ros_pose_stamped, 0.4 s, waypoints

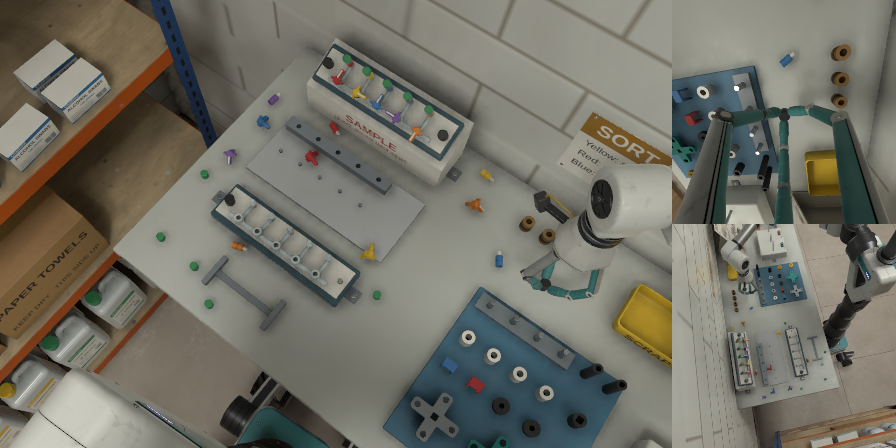R 526 -259 65, -7 -1 -100, 72 -69 -4, 13, tips 0 -12 199, 12 6 199, -11 6 199. Base. Camera 100 -121 1006, 32 20 -92, 54 -84 0
pose: {position: {x: 0.5257, y: -0.2587, z: 0.0648}, orientation: {x: -0.920, y: -0.391, z: 0.032, w: 0.010}}
gripper: {position: 0.0126}
thumb: {thumb_x: 0.0000, thumb_y: -0.0119, thumb_z: 0.1986}
index: {index_x: 0.0116, index_y: 0.0065, index_z: 0.1990}
middle: {middle_x: -0.0112, middle_y: 0.0065, middle_z: 0.1989}
base: {forward: 0.0000, left: 0.0000, turn_left: 0.000}

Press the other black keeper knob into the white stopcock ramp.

pose: {position: {x: 0.4639, y: -0.1481, z: 0.0795}, orientation: {x: -0.990, y: -0.127, z: 0.066, w: 0.005}}
gripper: {position: 0.0004}
thumb: {thumb_x: 0.0000, thumb_y: -0.0016, thumb_z: 0.1954}
index: {index_x: -0.0033, index_y: -0.0017, index_z: 0.1935}
middle: {middle_x: 0.0042, middle_y: -0.0021, middle_z: 0.1925}
